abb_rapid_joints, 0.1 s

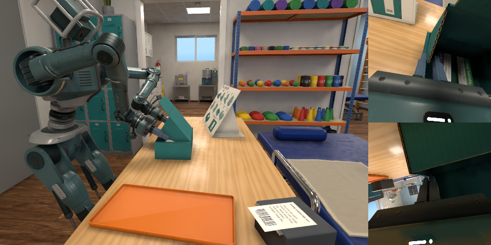R joints 106 12 -146 121 -164 78 146, 491 -110 98, 88 -1 -48, 2 100 3, 3. L joints 86 29 -120 121 12 -83 117, 485 99 97, 84 1 -54, 3 -100 3, 16. Torso joints 397. Base. Camera 656 -975 386, -10 96 -25, 100 10 -1
T_ROB_R: MoveAbsJ [106.0,12.0,-146.3,121.3,-163.9,78.2,146.4], vmax, fine, tool0;
T_ROB_R: g_MoveTo 2.6;
T_ROB_L: MoveAbsJ [86.0,29.2,-120.2,121.2,12.1,-83.5,117.4], vmax, fine, tool0;
T_ROB_L: g_MoveTo 16.0;
Set_torso [397.3];
Set_base [0.0,0.0,0.0];

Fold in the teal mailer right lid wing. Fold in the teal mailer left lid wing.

T_ROB_R: MoveAbsJ [105.9,11.8,-146.2,121.0,-163.7,78.2,146.2], vmax, fine, tool0;
T_ROB_R: g_MoveTo 4.1;
T_ROB_L: MoveAbsJ [88.0,32.9,-119.8,127.2,16.5,-83.3,113.8], vmax, fine, tool0;
T_ROB_L: g_MoveTo 15.9;
Set_base [0.1,0.0,0.0];
